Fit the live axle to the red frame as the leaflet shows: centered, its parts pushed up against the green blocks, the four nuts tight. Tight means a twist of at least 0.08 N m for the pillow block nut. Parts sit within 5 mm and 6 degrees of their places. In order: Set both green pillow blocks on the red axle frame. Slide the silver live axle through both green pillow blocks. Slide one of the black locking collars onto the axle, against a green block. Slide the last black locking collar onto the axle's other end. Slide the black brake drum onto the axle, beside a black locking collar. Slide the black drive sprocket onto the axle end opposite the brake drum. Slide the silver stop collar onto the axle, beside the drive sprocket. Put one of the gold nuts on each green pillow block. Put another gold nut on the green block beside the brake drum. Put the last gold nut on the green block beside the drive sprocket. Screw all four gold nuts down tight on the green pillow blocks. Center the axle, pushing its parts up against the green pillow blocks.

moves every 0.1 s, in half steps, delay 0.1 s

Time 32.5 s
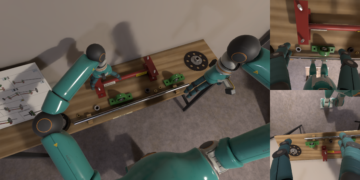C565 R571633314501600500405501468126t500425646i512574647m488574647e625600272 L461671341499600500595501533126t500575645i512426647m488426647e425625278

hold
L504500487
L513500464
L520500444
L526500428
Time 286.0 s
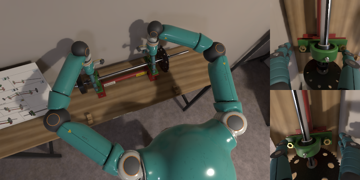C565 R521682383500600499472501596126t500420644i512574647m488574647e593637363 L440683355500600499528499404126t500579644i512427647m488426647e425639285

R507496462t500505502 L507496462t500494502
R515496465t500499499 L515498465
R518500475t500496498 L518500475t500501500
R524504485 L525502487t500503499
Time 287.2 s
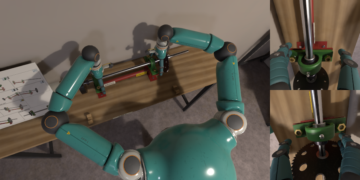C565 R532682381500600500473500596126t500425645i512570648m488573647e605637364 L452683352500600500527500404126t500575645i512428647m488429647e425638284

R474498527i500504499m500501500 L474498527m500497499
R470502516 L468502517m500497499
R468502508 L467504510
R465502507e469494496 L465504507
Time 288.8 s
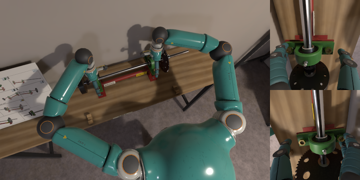C565 R527682376499600500472499596126t500425646i512584642m488575646e601636364 L446684347500600500529500404126t500574646i512423645m488417642e422639278

R535500515i500485507m500499501 L539496514i500506503m500514507
R518498527i500484507m500501500 L519498528i500501501m500517508e518494529
R501498536i500494503 L499498537i500498499m500509504
R496500527i500501500 L495498525m500501500
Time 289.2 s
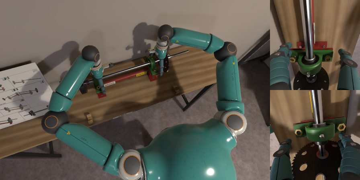C565 R533682379500600500473500596126t500425646i512571648m488574647e606637364 L452683351500600500527500404126t500575645i512428648m488428648e424638283

L498498510m500497499
Lm500497498
Ri500502499
R496500502 L498502501
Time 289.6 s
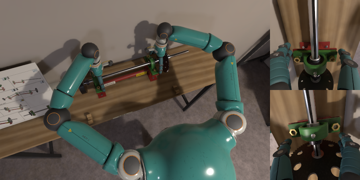C565 R533682382500600500473500596126t500425646i512573647m488574647e605637364 L452683354500600500527500404126t500575646i512426647m488427647e426638285

R485500510 L487502509
R474500516 L476502515
R467502515 L469502514
R467504510 L467504510
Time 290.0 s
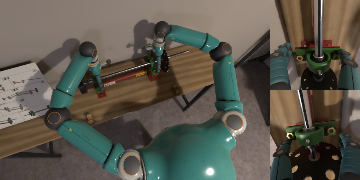C565 R528682384501600499473501596126t500423645i512574647m488574647e599638364 L448683356500600500527499404126t500576645i512426647m488426646e426639286

R465502507 L465504507
R457502504t500506502 L457504504
R460500496t500510505 L455502496t500491504
R470502486t500515507 L468502485t500486507
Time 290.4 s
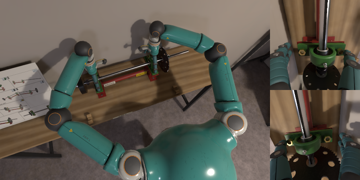C565 R523682384500600499471501596126t500416641i512574647m488574647e594638364 L443683356500600499528499404126t500585641i512426647m488426646e426639285

R492502475t500513505e505492497 L491502473t500487506
R507496462t500504501e515486499 L507498462
R515496465 L515498465
R518500475t500497499 L521500475t500499500
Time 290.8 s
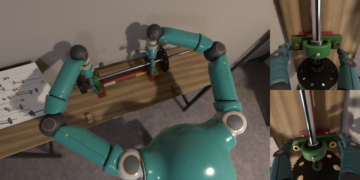C565 R521682378500600500473500596126t500429647i512574647m488574647e593636363 L441683350500600500527500404126t500571647i512426647m488426646e423639280

R524504485t500496499 L527504486t500501499
R530502489m500496501 L530504489t500504498
R534502491 L531502491t500504498i500506502
R535502493m500493502 L537502492t500504499i500508503m500503502
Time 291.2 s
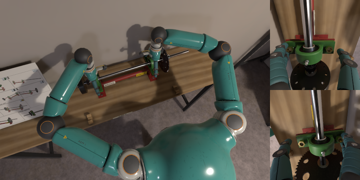C565 R526682375499600500472499596126t500425646i512580644m488577645e599636364 L445684347499600500528500404126t500572646i512420644m488421644e422639278

R539502505i500490504m500495502 L539500502i500508504m500509505
R535500515i500484507m500499501 L537498515t500501500i500506503m500515508
R517500527i500483507m500501500 L519498528i500501501m500518509
R497498538i500493503 L499498537i500498499m500510504
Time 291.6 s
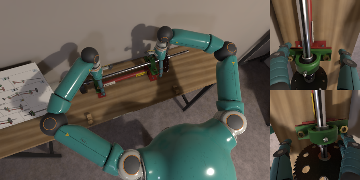C565 R533682378500600500473500596126t500425646i512572647m488573647e606637364 L453684350500600500527500404126t500575646i512429648m488426647e424639283

R483500536i500501500 L482500534m500506502
R475500526i500504499 L474500527m500502500
R470500516 L468502517m500500499
R467502510i500502499 L467504510m500496498
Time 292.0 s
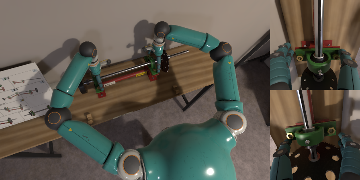C565 R528682384501600499473501596126t500423645i512573647m488573647e599637364 L448683356500600499527499404126t500577645i512426647m488431649e426639286

R463502508 L465504507m500495498
R460502505t500505502 L457504504t500494502
R460500496t500511505 L456502494t500490504e492494484
R470502486t500515507 L468502485t500485507e487492471
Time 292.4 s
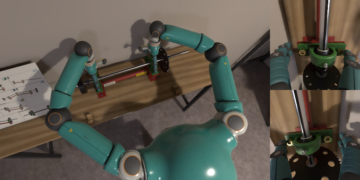C565 R523682384500600499472501596126t500415641i512574647m488573647e594638364 L442684356500600499528499404126t500585640i512426647m488427647e426640286

R491502473t500513505 L491500473t500486506
R507496462t500504501 L508496464
R515496465 L515500465m500499500
R518500475t500497499e527490500 L518502475
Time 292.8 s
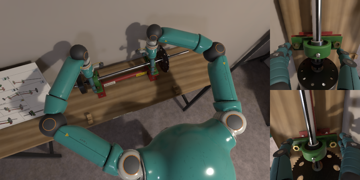C565 R522682377500600500473500596126t500429647i512574647m488574647e595637364 L441683349500600500527500404126t500570647i512426646m488426647e422639279

R524502485t500496499 L526504484t500500501
R530502489 L532502488t500503499i500504502
R534502491m500495502 L533502490t500505498i500506502
R535504493i500496502m500494503 L537502494t500505498i500508504m500505502
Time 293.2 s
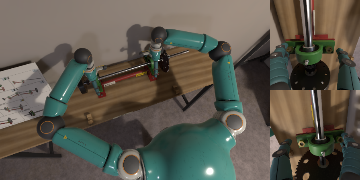C565 R526682375499600500472499596126t500425646i512580644m488578645e599636364 L445684347499600500528501404126t500571647i512420644m488420644e422638277

R539502505i500490505 L540500504i500509504m500510504
R535500515i500484507m500499501 L537500515m500516506
R517500527i500483507 L518498527i500501500m500518507
R497498538i500493502m500501499 L499498537i500498499
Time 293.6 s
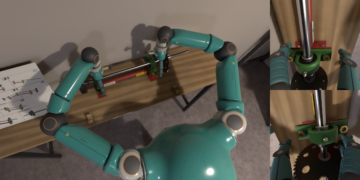C565 R533682377500600500473500596126t500425646i512574647m488573647e606636364 L452684349500600500527500404126t500575646i512429648m488425646e423638281

R483500536i500501500 L482500534m500503502
R475500526i500504499 L473500526m500497500
R470502516 L468502517m500496499
R467502510 L467504510m500496499
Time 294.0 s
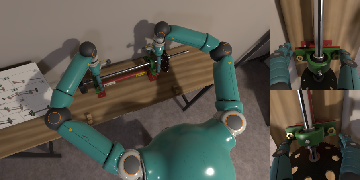C565 R529682384500600499473501596126t500425646i512573647m488574647e601637364 L448683356500600499527499404126t500576645i512427647m488429648e426639286

R463502508 L465504507
R457502504t500505502 L457504504t500494502
R460500496t500510504 L460506496t500489505
R471502488t500515506 L470504486t500485507
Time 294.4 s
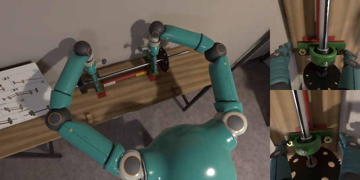C565 R522682384500600499471501596126t500415641i512574647m488574646e594638364 L442683356500600499528499404126t500585641i512427647m488426647e426640286

R492500475t500513505 L492500472t500487506
R507496462t500504502 L507498462t500491503e483492464
R515496463 L515500465e487492471
R518500475t500497499 L521502475e493494481
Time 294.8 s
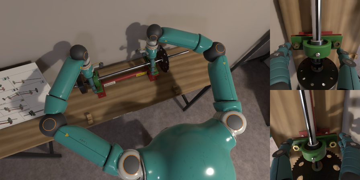C565 R522682377500600500473500596126t500428647i512574647m488574646e595637364 L441683349500600499527500404126t500569648i512426647m488426647e422639279

R524502485t500497499 L527504486t500501500
R530504489t500497499 L532504488t500503499m500501500
R534502491m500495503 L533502490t500505498i500506502
R536502495m500494503 L537502492t500505498m500505501
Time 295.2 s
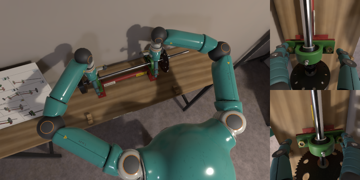C565 R526682375499600500472499596126t500425646i512580644m488578645e599637364 L445684347499600500528501404126t500570647i512421645m488420644e422638278

R539502505i500490504m500494503 L541500501i500508503m500510504
R535502515i500485507m500498501 L537500515m500515506
R517500527i500483507e506496499 L518498527i500501501m500518508
R501498536i500492503m500502499 L501498536i500498500
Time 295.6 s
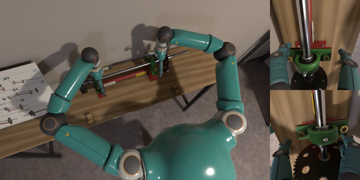C565 R533683377500600500473500596126t500425645i512575646m488572648e606637364 L452684349500600500527500404126t500575645i512428647m488425646e423638281

R496498527 L495500525
Ri500502499 Lm500502501
Ri500504499 Lm500500501
Lm500498500
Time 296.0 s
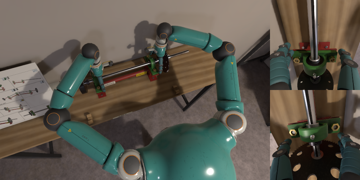C565 R532682382500600500473500596126t500425646i512570648m488574647e605637364 L452684353500600500527500404126t500575645i512426647m488431648e426638285

Ri500503499 Lm500498499
Lm500497499
R491502505 L492500506m500497499
R480502513 L479500516m500497499
R473504517 L472502519m500498499
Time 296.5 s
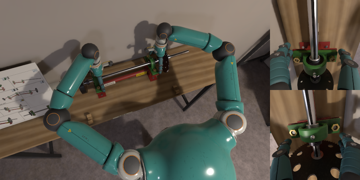C565 R532682382500600500473500596126t500425646i512574647m488574647e604637364 L451683354500600500527500404126t500575645i512426647m488428648e426638285

R469504514 L469504514
R468504508 L468504508
R461502507t500504502 L461504507t500496502
R458500502t500508504 L455504501t500493504
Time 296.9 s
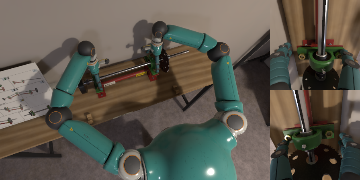C565 R527683384501600499472501596126t500418643i512574647m488574647e597638364 L447684357500600499528499404126t500581643i512426647m488426647e426639286

R462500493t500513506 L460504492t500487507
R481502481t500515507 L481502481t500484507
R501498468t500510504 L501498468t500488505
R512498462t500506502 L512500462t500491503
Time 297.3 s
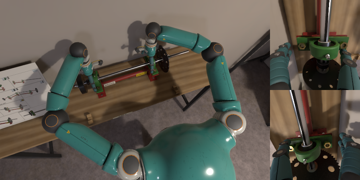C565 R520683381500600499473501596126t500427646i512574647m488574647e593637364 L440684353500600499527499404126t500574646i512426647m488426647e423639281

R517498468 L517502468
R521500480t500500499 L524504481t500499500
R528502490t500496499 L532504488t500501499i500502500
R531502491t500495498m500495502 L537504489t500503499i500506502
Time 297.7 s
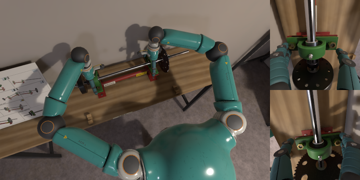C565 R524682376500600500473500596126t500431647i512574646m488579645e599637364 L443684348500600500527500404126t500568648i512421645m488425646e422639278

R534502491t500495499m500493503 L536504490t500505498i500507503e504492503
R538502498t500497499i500492503m500494502 L538502498t500505498i500507502m500506502
R540502511i500487506 L541500510m500511505
R528502524i500482508 L532500522i500506502m500516507
